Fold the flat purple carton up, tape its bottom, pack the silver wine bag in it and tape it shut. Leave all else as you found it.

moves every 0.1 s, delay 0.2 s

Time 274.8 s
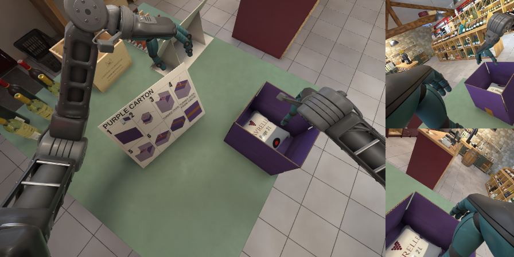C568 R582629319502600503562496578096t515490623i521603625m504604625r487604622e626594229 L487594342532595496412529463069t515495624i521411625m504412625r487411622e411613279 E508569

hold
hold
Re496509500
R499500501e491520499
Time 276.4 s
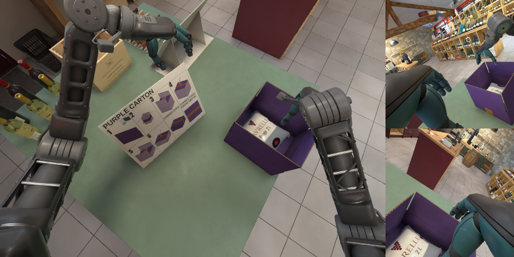C568 R582629319503600502562497578096t515490623i521603625m504604625r487604622e605623227 L487594342532595496412529463069t515495624i521411625m504412625r487411622e411613279 E508569

R500499500501500501500 L501501500
R503498497502500502500 L504503501501502501500
R508496492504499502500 L510506502501505502500
R514494486507497504500 L518510504502510503500
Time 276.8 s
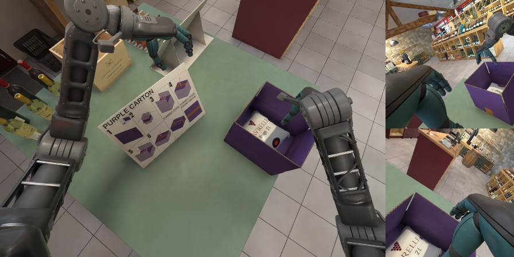C568 R582629319502600503562496578096t515490623i521603625m504604625r487604622e605623227 L487595342532595496412529463069t515495624i521411625m504412625r487411622e411613279 E508569

R520491480510495506500 L525514506503514505500
R524489476513494508500 L529516507503515506500
R525488475514494508500 L531517508504516506500
R525487475514494508500 L531519508504517506500
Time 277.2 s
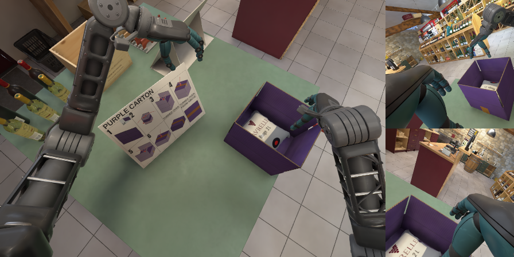C568 R589626313494599515558491581096t515490623i521603625m504604625r487604622e610623215 L495600344526596495405524479069t515495624i521411625m504412625r487411622e417610282 E508569

R525487475514494509500 L531519508504517506500
R526488475514494509500 L532518507504517506500e525477513
R527488475514494509500 L532518507504516506500e525474513
R527488475514495508500 L529517508504515505500
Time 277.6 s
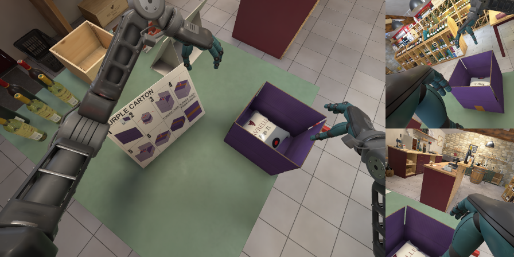C568 R601620301478590536552480583096t515490623i521603625m504604625r487604622e609624184 L510609347514599495401515509069t515495624i521411625m504412625r487411622e431601290 E508569

R528488476514495508500 L527515507504514505500
R526489477513495508500 L521511504503511504500
R523490479512495507500 L514507503502507503500
R516493485509496506500 L506504502
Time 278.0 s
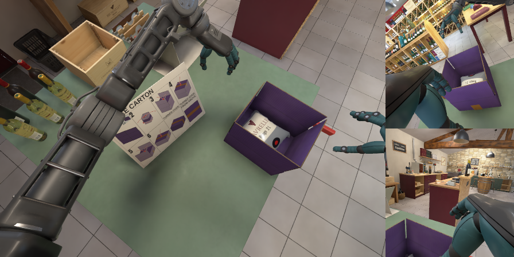C568 R611615292466580550549470582096t515490623i521603625m504604625r487604622e601626171 L520615350507600497404507528069t515495624i521411625m504412625r487411622e441593293 E508569

R510496491506498504500 L501501501501501500500
R505498496
hold
hold
